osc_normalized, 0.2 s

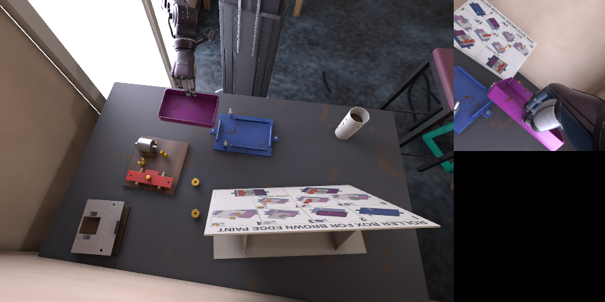R 412 -19 131, 25 16 -95, 92 26 29, 0, tips 14 36 103, 20 46 105, 5 45 105, -9 36 47, -18 35 43. Base. Camera 795 259 694, -38 -17 -91, -38 93 -1

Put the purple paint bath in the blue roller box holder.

[-0.034, 0.292, -0.001, 0.016, -0.037, 0.023, 1.00, 0.000, 0.000, 0.000, 0.000, 0.000, 0.000, 0.000, 0.000, 0.000, 0.000, 0.000, 0.000, 0.000, 0.000, 0.000, 0.000, 0.000, 0.000]
